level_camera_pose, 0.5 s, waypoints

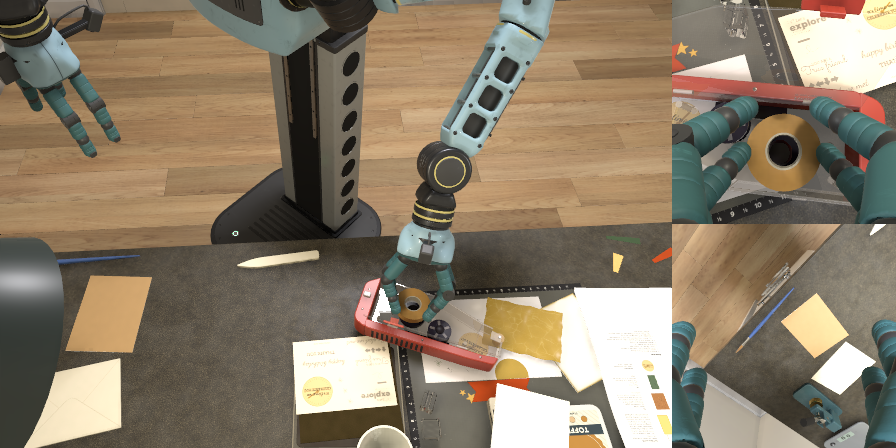R -361 517 559, 0 100 0, 75 0 -66, 112, tips 19 -66 131, 19 66 131, -19 66 131, -19 -66 131. L 120 762 401, -16 80 -58, -97 -1 25, 33, tips 19 24 131, 19 -25 131, -19 -31 132, -19 31 132. Camera 829, 0 81 59, 100 0 0
R410629390500600500575500434112t500500500i500500500m500500500r500500500 L530690350484580442403499525033t500500500i500500500m500500500r500500500

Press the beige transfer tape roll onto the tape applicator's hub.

L530692350485580442403500525033m500544481r500457482
